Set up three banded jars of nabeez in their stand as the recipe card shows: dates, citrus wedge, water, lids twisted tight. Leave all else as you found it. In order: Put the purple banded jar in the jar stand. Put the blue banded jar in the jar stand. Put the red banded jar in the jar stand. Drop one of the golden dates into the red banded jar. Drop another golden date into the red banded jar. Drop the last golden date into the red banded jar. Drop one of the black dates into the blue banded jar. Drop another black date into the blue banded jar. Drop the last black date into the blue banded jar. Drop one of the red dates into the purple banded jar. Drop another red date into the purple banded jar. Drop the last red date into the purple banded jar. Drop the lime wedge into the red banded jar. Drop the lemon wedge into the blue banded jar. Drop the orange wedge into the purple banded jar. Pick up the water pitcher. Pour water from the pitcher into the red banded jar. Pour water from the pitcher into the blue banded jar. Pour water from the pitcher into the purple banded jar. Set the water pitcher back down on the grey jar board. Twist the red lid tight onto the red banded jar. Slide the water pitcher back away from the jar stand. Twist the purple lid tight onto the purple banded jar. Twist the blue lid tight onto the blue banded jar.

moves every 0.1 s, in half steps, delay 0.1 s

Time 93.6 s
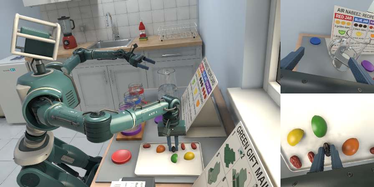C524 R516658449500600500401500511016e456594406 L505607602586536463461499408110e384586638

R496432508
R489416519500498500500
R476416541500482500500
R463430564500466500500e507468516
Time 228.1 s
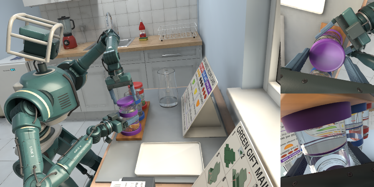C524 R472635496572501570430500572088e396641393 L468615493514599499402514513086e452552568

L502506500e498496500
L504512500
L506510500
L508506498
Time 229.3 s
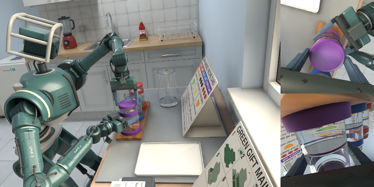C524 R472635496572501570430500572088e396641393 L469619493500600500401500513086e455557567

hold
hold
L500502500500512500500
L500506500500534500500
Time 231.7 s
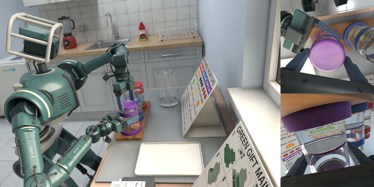C524 R472635496573501568432500573088e395642394 L469620493501600501550499586085e462572568

hold
hold
R500500500500496500516 L500500500500502500519
hold
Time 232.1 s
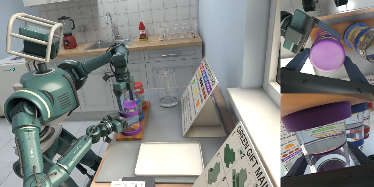C524 R472635496572501569431500572088e395641394 L469620493501600501550499587087e462572568

R500500500
L500500500500502500500
L500496500500502500500
L500482500500506500500
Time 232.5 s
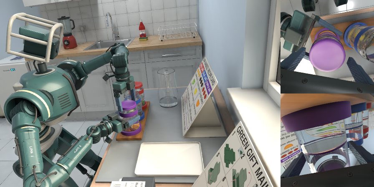C524 R472634496571501570430500571104e396641393 L469620493501600501551499586104e462572568

R500496500 L500462502
R498482500 L501442514500498500500
R498462498 L504434534498484498500
R498434496 L511448564496462496500
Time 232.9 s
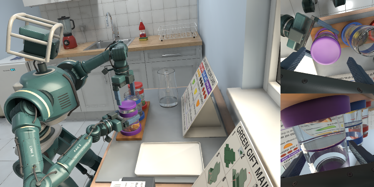C524 R472632496571501570430500571104e396640393 L469611495501600500551499586104e461569568

R496412496 L514468589494442492500
R496398496 L517482605492432492500e471488608
R500396492 L517488609492430492500e463494610
R515408477 L518488611492432492500e457498604
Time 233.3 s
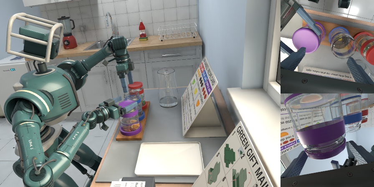C524 R472613495571501570430500571104e404628389 L473605514507600496511503599104e456565586

R530426464 L518490611492432492500
R536454460 L518488611492432492500
R532478464 L520488611494432492500
R521492479 L518488613494432492500
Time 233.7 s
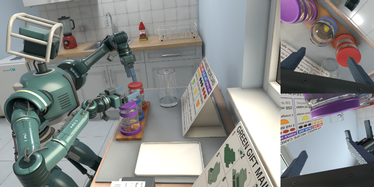C524 R477600488571501570430500571104e405613384 L477602537515599495463510592104e447567607

L518490611494432492500
L517490607494434492500e445518561
L515490595494442494500e450514549
L510492572496458496500
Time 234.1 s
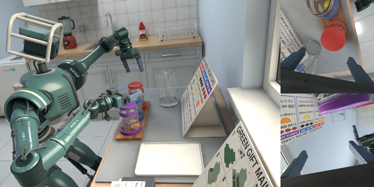C524 R479599487571501570430500571104e404611383 L480600560522597499425518564104e435571622

L506496548498472496500
L505498522500486498500
hold
hold
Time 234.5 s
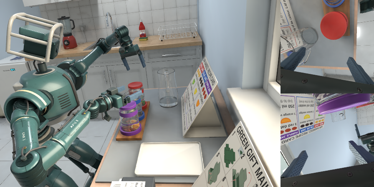C524 R479599487572501570430500572104e404611383 L482599569524597501415521549104e430573627

hold
hold
B499503495
B497507488
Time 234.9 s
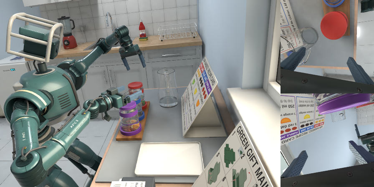C524 R479599487572501570430500572104e404611383 L482599569524597501415521549104e430573627

B495512479
B493517471
B492521464
B491525457
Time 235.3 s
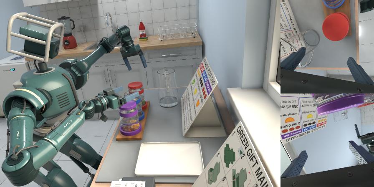C524 R476600485576501565435500576104e396611386 L484599567524597500419520555104e435573628

R500500500 B490529450
B488532445
B487535441
B487537437
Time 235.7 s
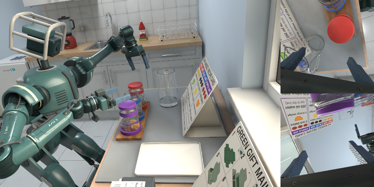C524 R468600482585501553447500585104e375611396 L488599562524597496428520566104e449573630

B487538434
B487539432
B487540432
B486540432
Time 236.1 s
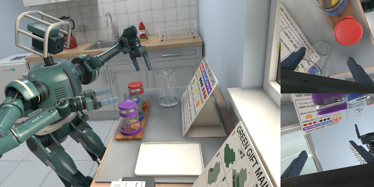C524 R458599480594501535465500594104e351611413 L493599554523597491442520579104e467573629

B486538434
B487536436
B488535440
B489532445
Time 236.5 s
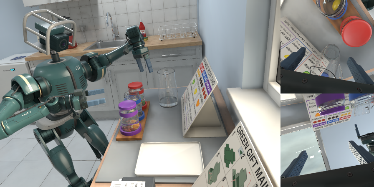C524 R447599480599501517483500599104e329611435 L496599546521597487458520589104e485573625

B490529451
B491525456
B492521463
B493517471
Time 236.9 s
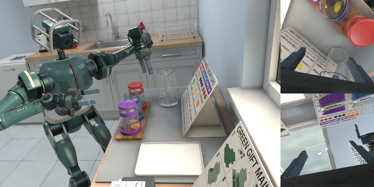C524 R440600482600501503497500600104e316611455 L498599540518597484471520594104e498573619

B495512479
B497507487
hold
hold
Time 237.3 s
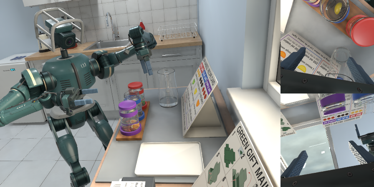C524 R437600482600501497503500600104e311611465 L498599538518597483477520595104e504573615

hold
hold
R508498510 L510498509502500498500
R521494523 L525496521504502498500
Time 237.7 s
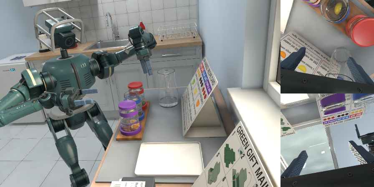C524 R437600482600501497503500600104e311611464 L498599538518597484477520595104e504573616

R540490544 L546494540506504496500
R557486559 L561490555508506494500
R570482573500502500500 L573488566508506492500
R574480578 L582488572509506490500
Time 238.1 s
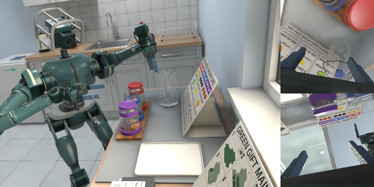C524 R447597492600501497503500600104e323614461 L508597547521597487480517597104e504576621

R576480580 L584490574511506489500
R576484578 L582490572511506489500
R576488580 L584496572511506489500
R574498580e622516542 L586504572510506492500
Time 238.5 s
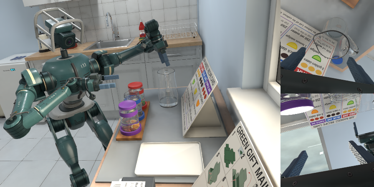C524 R463593509600501496504500600104e352616462 L526595562527596493486511598104e502581629

R566524571500502500500e596530545 L582516570508504500500
R553556557e564546545 L579526566504500508500
R534586536e522564537 L577534562503500514500
R517602519 L575542560503500514500
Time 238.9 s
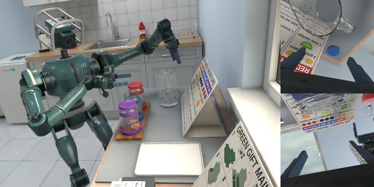C524 R476603523600501495505500600104e374625472 L545600578523597497488506599104e501586636

R504610506 L573546556503500514500
R500612502 L573550554503500514500
R500602500 L572556546501500514500
R500586500 L570566537501500514500
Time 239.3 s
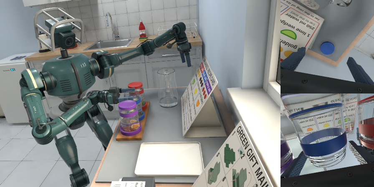C524 R477624524600501496504500600104e369637476 L559609588514599498488504599104e501587636

R500560500 L565578523503500512500e514492463
R500534500 L561586509502500510500
R500514498 L554590499502500510500
L548594496500500510500
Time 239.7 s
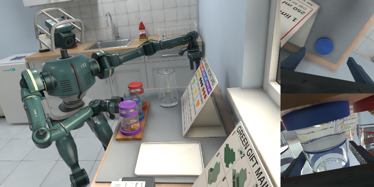C524 R477635524600501496504500600104e364645480 L572625593504600499487501599104e504586628

R500500500 L536594494500500506500
L526590495
L514570495500500500500
L506544496
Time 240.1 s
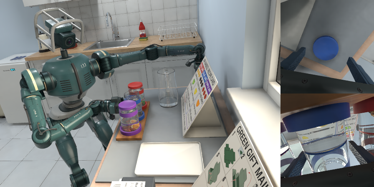C524 R477635524600501496504500600104e364645480 L579645592499600499487500599104e507591616

L502520498
hold
hold
L500500498
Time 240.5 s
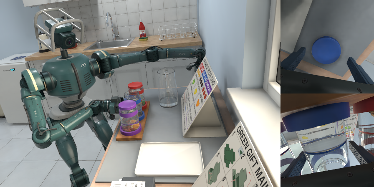C524 R477635524600501496504500600104e364645480 L579649591499600499487501599104e508593614

hold
hold
L502518500
R502500500 L504536498
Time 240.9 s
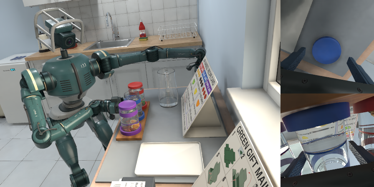C524 R477635524600501496504500600104e364645480 L579649591500600499487501599104e508593614

L504544498
L504540498
L502524500
hold
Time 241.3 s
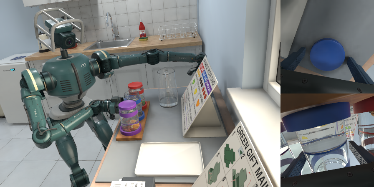C524 R477635524600501496504500600104e364645480 L580658591499600499487501599104e508597612

hold
R500500500500500500460 L500500500500500500460
R500500500500500500460 L500500500500500500460
R500500500500500500460 L500500500500500500460
